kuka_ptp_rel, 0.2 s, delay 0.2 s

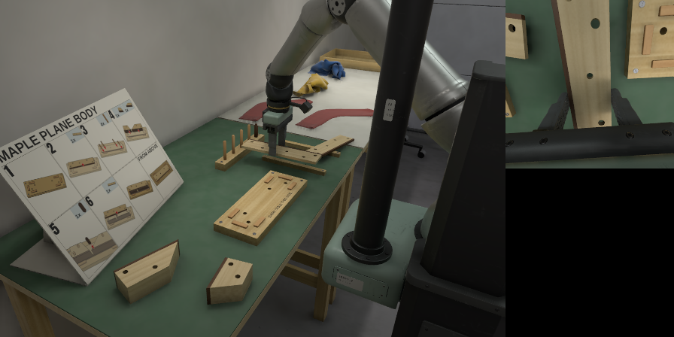R joints -74 45 -17 89 16 48 -41, 312 512 868, 1 0 -100, -100 -3 -1, 57. Torso joints 516. Camera -656 66 1365, 77 42 -47, 48 -88 1

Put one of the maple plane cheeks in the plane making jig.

PTP_REL {A1 -3.69, A2 -0.35, A3 -3.28, A4 1.54, A5 2.93, A6 0.09, A7 12.00}
GRIP(47.2)
